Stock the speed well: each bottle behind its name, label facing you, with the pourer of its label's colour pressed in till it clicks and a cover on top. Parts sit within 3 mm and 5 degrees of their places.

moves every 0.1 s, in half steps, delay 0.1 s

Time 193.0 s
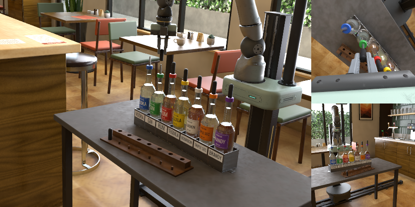C518 R516588701500600500600500502015e593492731

R502538500
R500544500
R498546500
R500542500
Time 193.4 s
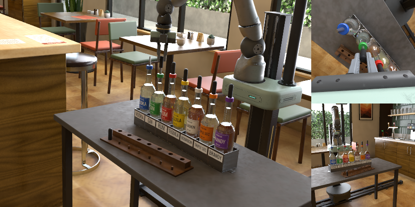C518 R517599701500600500600500502015e588494730

R500530500
R500520500
R500510500498500500500
hold
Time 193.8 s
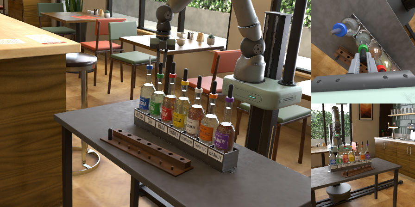C518 R517603701500600500600500503015e586495729

hold
R500500500500500500520
R500498500500500500526
hold
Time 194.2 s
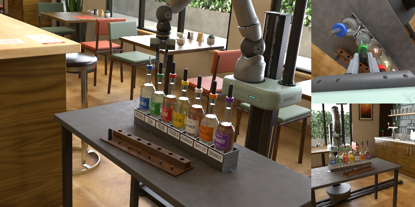C518 R517603701500600500600500502041e587494730

R502498498
R500494486
R499488472
R492480449
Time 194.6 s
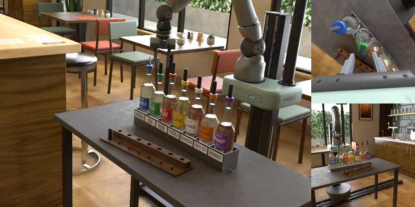C518 R517602699500600499600500502041e587494729

R482476429500500500492
R454488430
R430508443
R423538456
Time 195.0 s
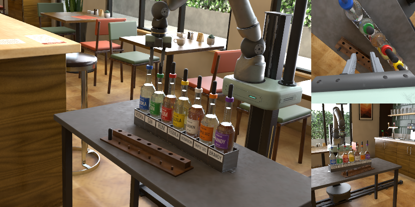C518 R509599685500600500600500502033e582498724

R430562463
R434574469
R439578472
R441582474
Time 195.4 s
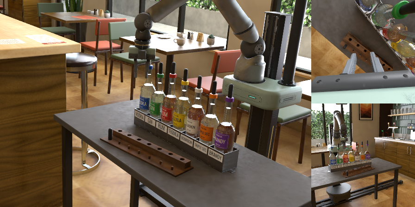C518 R494612676500600500600500502033e566510716

R443584474
R443586474
R445584474
R447586474
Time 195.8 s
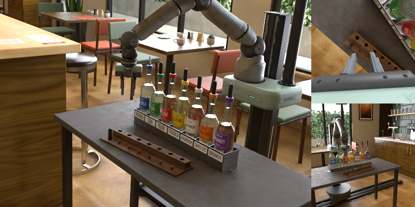C518 R481631671501600500600499502033e552528710

R447586476
R449582477
R453574479
R466556484
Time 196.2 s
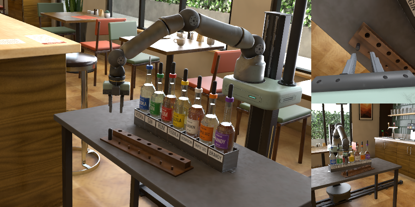C518 R470649665501600500600499502033e543550704

R479536490
R490514497
R496504498
hold
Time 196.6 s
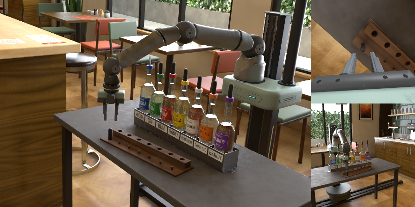C518 R466656663500600500600500502033e540563702

hold
R500514500
R500530500
R500550500
R500560500
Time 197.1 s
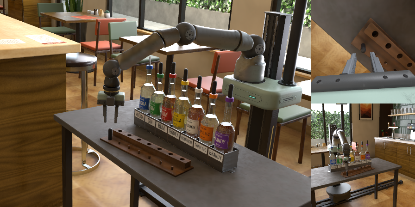C518 R466659663500600499600500502033e540565702

R500554500
R500536500
R500518500
R500506500
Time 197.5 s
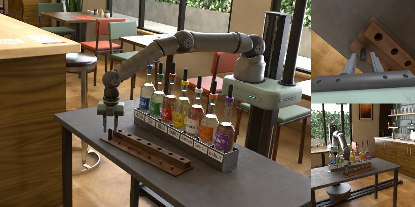C518 R466671663500600500600500502033e539574701

hold
R500500500502500500466
hold
R500500500500500500500
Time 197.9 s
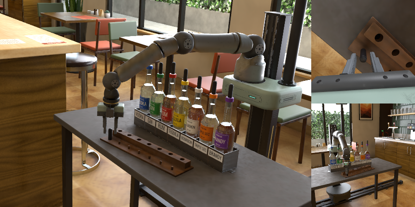C518 R466671663500600500600500502025e539575701

hold
hold
hold
R500484500
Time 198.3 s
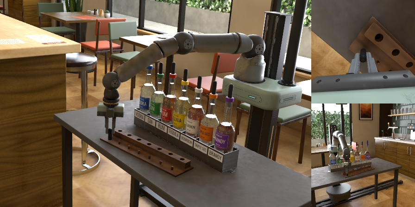C518 R466671663500600500600500502015e539575701

R502466502
R505444506
R507426511
R517412524
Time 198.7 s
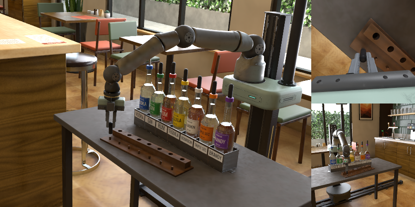C518 R467659664499600500600501502015e540563703

R528408537
R531406545
R531406545
R531406543
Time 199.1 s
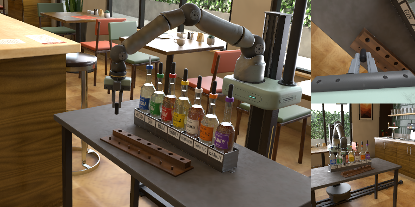C518 R472641672499600500600501502015e544544708

R531406543
R531406543
R531406543e547428527
R531408543
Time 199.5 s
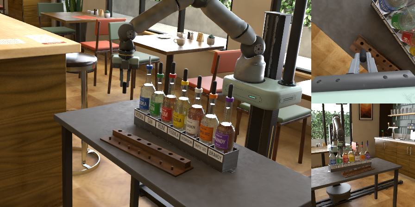C518 R479620682499600500600501502015e552525716

R533408545
R533410547
R533410549
R536412550
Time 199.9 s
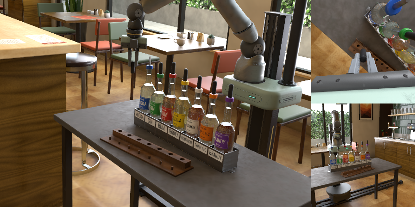C518 R486599692499600500600501502015e564510722

R538418554
R543428562
R548442569
R550468571
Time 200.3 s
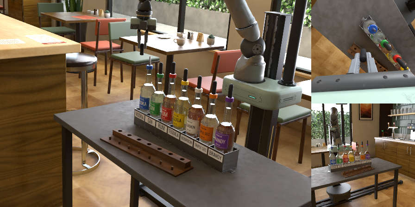C518 R496582705499600500600501502015e577499730

R547494565
R528514539
R510524515
R500518500
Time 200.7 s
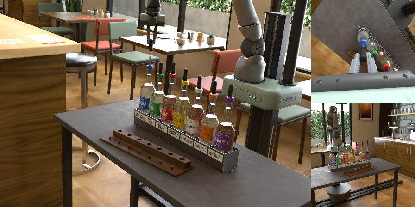C518 R504581717500600500600500502015e588493735

R500506500
hold
hold
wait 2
R500512498
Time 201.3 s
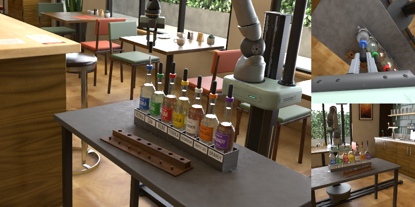C518 R504583717500600500600500502015e587494735

R498524498
R498538500
R500546500
R500546500
